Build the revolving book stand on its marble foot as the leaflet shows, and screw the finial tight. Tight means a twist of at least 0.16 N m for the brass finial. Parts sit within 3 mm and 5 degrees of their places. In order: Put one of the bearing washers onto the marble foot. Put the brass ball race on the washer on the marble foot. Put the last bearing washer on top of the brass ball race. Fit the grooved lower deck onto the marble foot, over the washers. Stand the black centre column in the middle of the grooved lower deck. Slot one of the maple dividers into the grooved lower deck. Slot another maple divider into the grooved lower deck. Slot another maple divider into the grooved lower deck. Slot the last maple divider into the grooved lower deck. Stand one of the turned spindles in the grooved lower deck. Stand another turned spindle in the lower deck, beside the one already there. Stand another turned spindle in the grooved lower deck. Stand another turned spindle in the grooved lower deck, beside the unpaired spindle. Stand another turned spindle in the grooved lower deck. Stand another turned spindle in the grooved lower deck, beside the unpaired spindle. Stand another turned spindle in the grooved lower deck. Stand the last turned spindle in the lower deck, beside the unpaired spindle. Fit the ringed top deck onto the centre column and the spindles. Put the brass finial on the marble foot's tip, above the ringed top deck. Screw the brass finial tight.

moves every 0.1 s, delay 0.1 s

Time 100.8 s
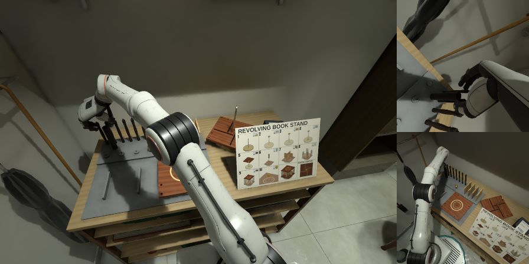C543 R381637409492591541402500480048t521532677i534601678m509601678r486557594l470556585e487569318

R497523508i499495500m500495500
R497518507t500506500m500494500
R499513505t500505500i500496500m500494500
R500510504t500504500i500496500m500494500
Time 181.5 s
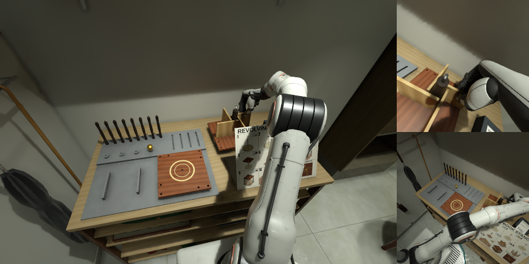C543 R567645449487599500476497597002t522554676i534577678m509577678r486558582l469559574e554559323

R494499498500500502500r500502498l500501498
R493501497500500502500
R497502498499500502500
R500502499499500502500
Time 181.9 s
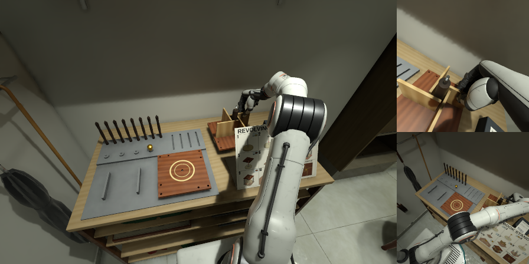C543 R565646448484599499476497597002t522554676i534577678m509577678r486560580l469560572e554559324

R502503499499500502500
R502502499500500502500
R501500499500500501500
hold
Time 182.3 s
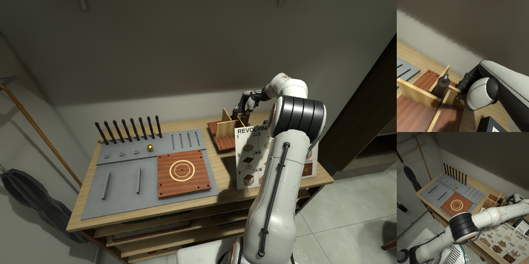C543 R565647449481598499476497597002t522554676i534577678m509577678r486560580l469560572e555561325

hold
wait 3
R501500499500500501500
R502501499499500502500
R502502500499500502500
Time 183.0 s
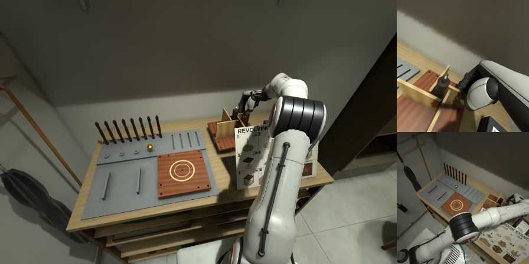C543 R565647449480598498476497597002t522554676i534577678m509577678r486560580l469560572e556561325

R502502500500500502500t503529489i496485494m499486493
Rt501510497i499495498m499495498
Rt500499500i500501500m500501500
Rt500499500i500501500
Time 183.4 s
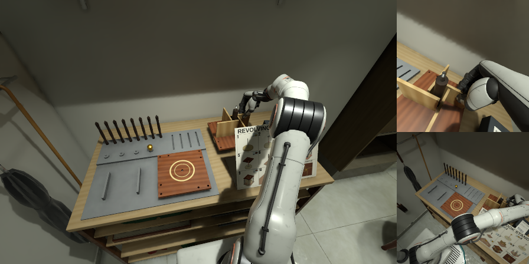C543 R566648449478597498476497597003t522554676i534577678m510577678r486560580l469560572e557563326

Rt500499500i500502500m500502500
Rt500499500i500502500m500502500
Rt500496500i500506500m500506500r500499502l500499502
Rt500495500i500505500r500496504
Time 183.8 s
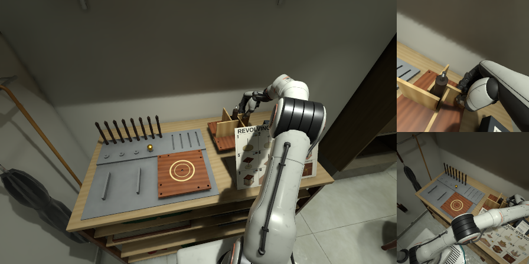C543 R566648449478597498476497597008t522551676i534580678m509580678r486560580l469560572e557563326

Rt500498500i500503500r500498508l501497507
Rr500499506l502496506
Rr500500504l501498507
Rr500500503l501499506
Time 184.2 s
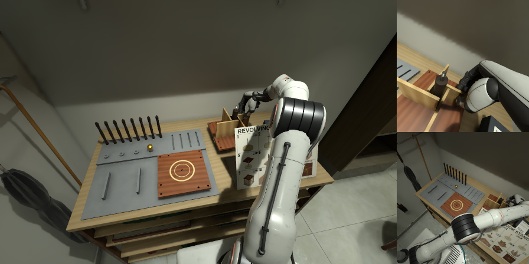C543 R566648449478597498476497597016t522548676i534585678m509585678r486557587l469556578e557563326

Rr500500503l500501504
Rr500500503l500500502
Rr500500503
Rr500500503
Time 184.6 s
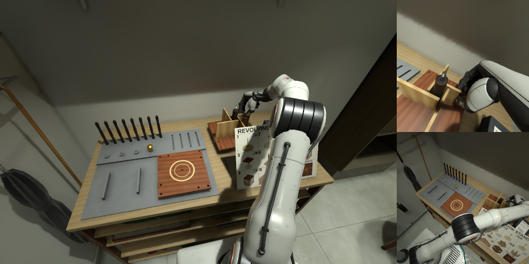C543 R566648449478597498476497597016t522548676i534585678m509585678r486557592l469556584e557563326

hold
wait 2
R499487499t500497501i500503500m499503500
R499476499
R500475499t500494500i500506500m500506500
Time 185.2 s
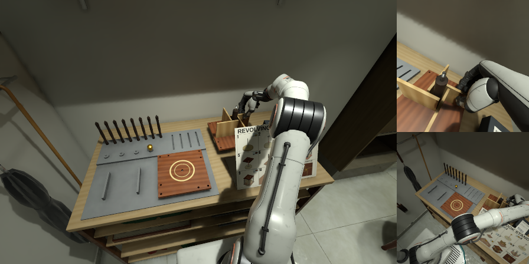C543 R566647449478597498476497597017t522547677i534585678m509586678r486557594l469555584e557562326

R499483499m500504500
R492481504
R483475510500501499500t500499500
R471472513500502499500
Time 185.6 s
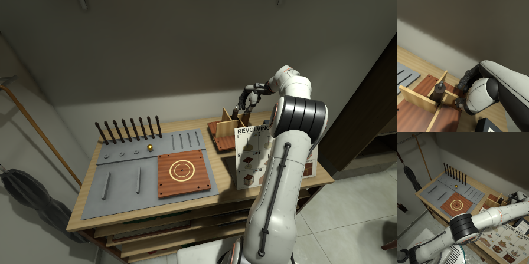C543 R565637450478597498476497597028t521542677i534591678m509591678r486557594l469555584e556561325

R460473512500503498500
R452477506500503498500
R447481499501504498500
R446488492501504497500
